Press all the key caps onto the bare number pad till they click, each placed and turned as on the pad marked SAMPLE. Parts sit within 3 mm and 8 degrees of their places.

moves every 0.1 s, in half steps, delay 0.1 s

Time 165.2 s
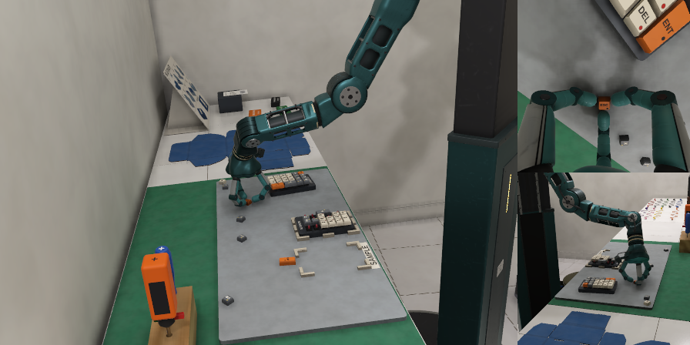C523 R479661576500600500546500411025t500479636i518510637m482510636e550584563

hold
Rt500503500i497498500m502499500
Rt500505500i495497500m504498500
Rt500505500
Rt500504500i495497500m504497500
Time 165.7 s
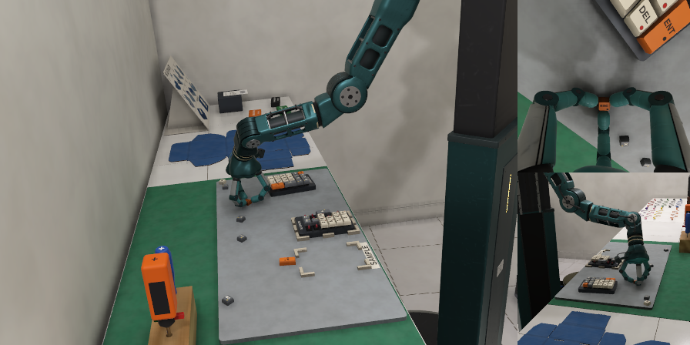C523 R479661576500600500546500411018t500483636i515509637m484509637e550584563

Rt500499500i499499499m501500500
Rt500501498i496498497m503498498
Rt500503497i494497495m505497496
Rt500503498i495497497
Ri495497496
Rt500504498i494496496m506497496
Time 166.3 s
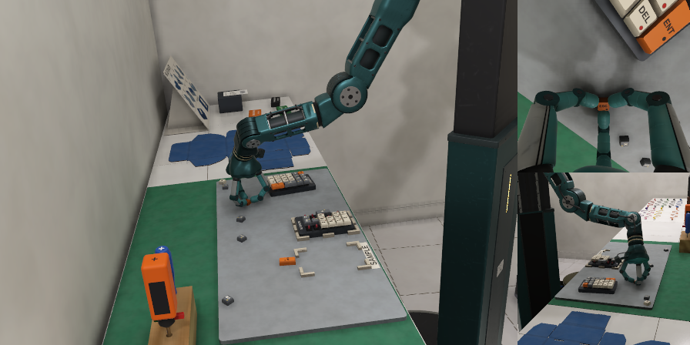C523 R480661576500600500546500411017t500483636i514508637m485508637e551584563

Rt500505497i493496495m506496495
Rm507496495
hold
R500498500500504500500
R501490496502514498500
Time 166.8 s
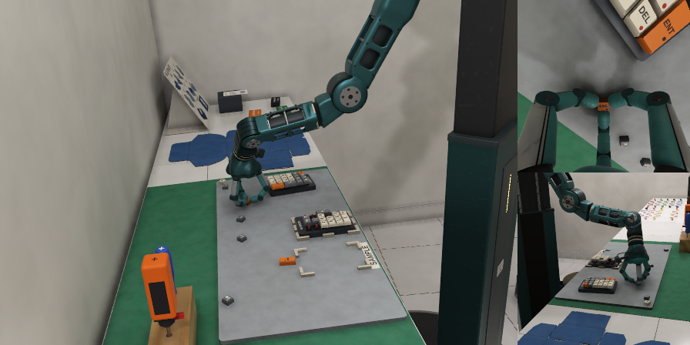C523 R480661576500600500546500411017t500483636i514508637m485508637e550584563

R505480493502528498500
R515470480502550500500
R527466467500570502500
R534466458493588509500
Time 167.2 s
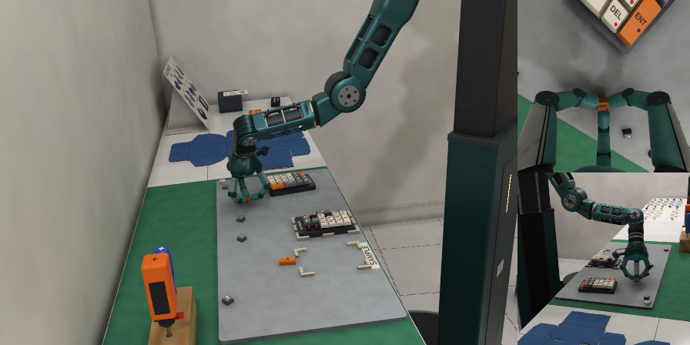C523 R481658574500600501527501404017t500483636i514508637m485508637e549583562

R541472453485600518500
R543480453478604525500
R541486455474602529500
R536490457470598530500
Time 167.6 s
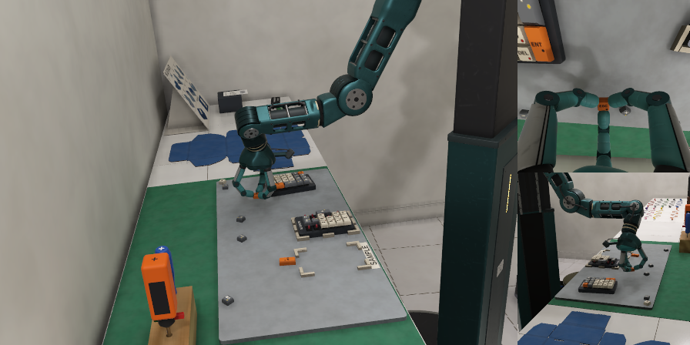C523 R488652564487599496462491408017t500483636i514508637m485508636e554585560

R532492458465596531500
R530494460464598527500
R530494462461598519500
R530494462461598507500
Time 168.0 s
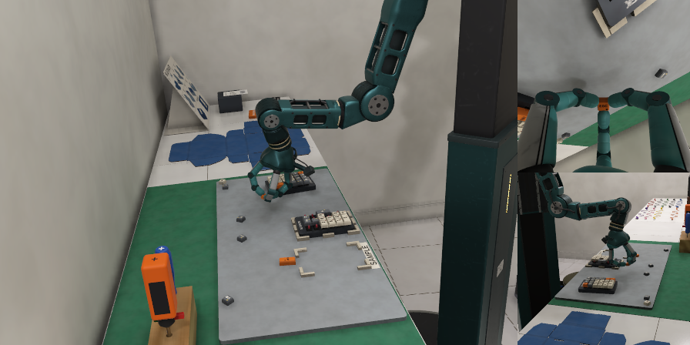C523 R494650556460591493418461458017t500483636i514508637m485508636e568591562

R529494464462596495500
R530496462466594481500
R530496462468594471500
R532494458473592464500
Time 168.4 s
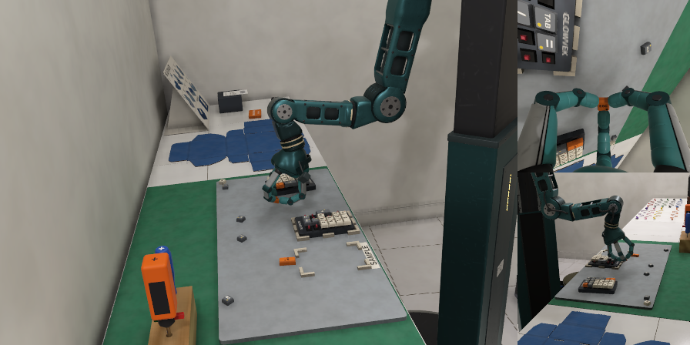C523 R500649548459591500413461529016t500483636i514508637m485508636e574592563

R532494456478592458500
R533496452481592459500
R535500450483596463500
R540502447488602472500
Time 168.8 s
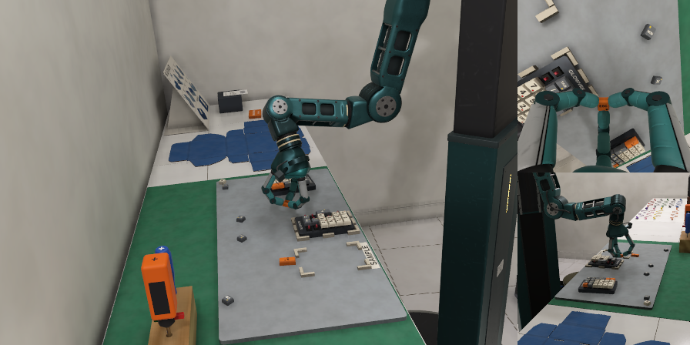C523 R508648539486599503445490583016t500483636i514508637m485508636e571592562

R542504445493604479500
R539506451495594491500
R532508462498580500500
R519508478499558504500
